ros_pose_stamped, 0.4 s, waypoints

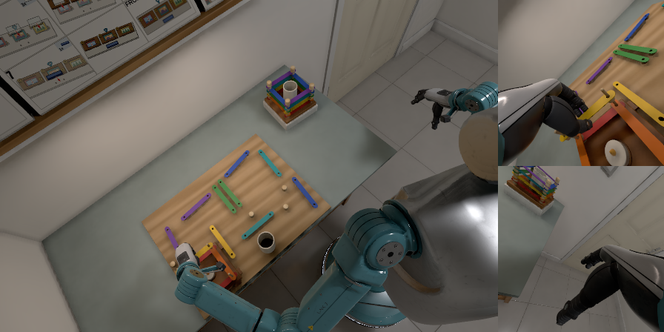R 414 -228 168, 0 0 -100, 100 0 0, 96, tips 15 -12 123, 21 106 124, 4 106 125. L 229 691 99, 4 1 -100, -94 -34 -4, 15, tips 15 -31 124, 22 -61 125, 4 -61 125. Base. Camera -4 452 1070, 45 -4 -89, -31 -94 -12
right_pose: {position: {x: 0.4140, y: -0.2275, z: 0.1685}, orientation: {x: -0.707, y: -0.707, z: 0.001, w: 0.001}}
right_gripper: {position: 0.0960}
right_thumb: {thumb_x: 0.0151, thumb_y: -0.0119, thumb_z: 0.1231}
right_index: {index_x: 0.0212, index_y: 0.1056, index_z: 0.1243}
right_middle: {middle_x: 0.0041, middle_y: 0.1062, middle_z: 0.1253}
left_pose: {position: {x: 0.2295, y: 0.6907, z: 0.0993}, orientation: {x: -0.818, y: 0.575, z: -0.013, w: 0.016}}
left_gripper: {position: 0.0150}
left_thumb: {thumb_x: 0.0149, thumb_y: -0.0311, thumb_z: 0.1241}
left_index: {index_x: 0.0215, index_y: -0.0612, index_z: 0.1251}
left_middle: {middle_x: 0.0039, middle_y: -0.0611, middle_z: 0.1252}
base: {forward: 0.0000, left: 0.0000, turn_left: 0.000}

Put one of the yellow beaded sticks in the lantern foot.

right_pose: {position: {x: 0.4142, y: -0.2274, z: 0.1687}, orientation: {x: -0.707, y: -0.707, z: 0.000, w: 0.000}}
left_pose: {position: {x: 0.2298, y: 0.6910, z: 0.0689}, orientation: {x: -0.818, y: 0.575, z: -0.012, w: 0.017}}
left_gripper: {position: 0.0006}
left_thumb: {thumb_x: 0.0149, thumb_y: -0.0349, thumb_z: 0.1233}
left_index: {index_x: 0.0214, index_y: -0.0589, index_z: 0.1244}
left_middle: {middle_x: 0.0040, middle_y: -0.0602, middle_z: 0.1247}
